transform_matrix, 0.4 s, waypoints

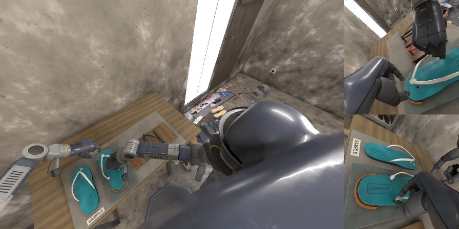R 389 112 886, 3 4 -100, 45 89 5, 0, tips 15 36 123, 16 58 124, 7 45 63, -10 42 56, -22 41 51. L 514 178 939, 1 -5 -100, -14 99 -5, 12, tips 15 -27 124, 15 -66 125, 6 -43 74, -10 -40 66, -21 -39 60. Base. Camera 95 -42 1575, 50 -35 -79, -58 -82 0
right matrix: -0.894 0.447 0.026 0.389 0.448 0.893 0.041 0.112 -0.005 0.049 -0.999 0.886; gripper: 0.000; thumb: 0.015 0.036 0.123; index: 0.016 0.058 0.124; middle: 0.007 0.045 0.063; ring: -0.010 0.042 0.056; little: -0.022 0.041 0.051
left matrix: -0.990 -0.144 0.007 0.514 -0.144 0.988 -0.048 0.178 0.000 -0.049 -0.999 0.939; gripper: 0.012; thumb: 0.015 -0.027 0.124; index: 0.015 -0.066 0.125; middle: 0.006 -0.043 0.074; ring: -0.010 -0.040 0.066; little: -0.021 -0.039 0.060
base: 0.000 0.000 0.000

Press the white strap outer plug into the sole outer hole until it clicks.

right matrix: -0.894 0.447 0.027 0.388 0.448 0.893 0.040 0.112 -0.006 0.048 -0.999 0.884; thumb: 0.016 0.049 0.119; index: 0.018 0.045 0.119; middle: 0.006 0.045 0.063; little: -0.021 0.040 0.052
left matrix: -0.990 -0.144 0.007 0.513 -0.144 0.988 -0.048 0.178 0.000 -0.049 -0.999 0.939; gripper: 0.013; middle: 0.007 -0.043 0.074; ring: -0.010 -0.040 0.065
base: -0.001 0.000 0.000
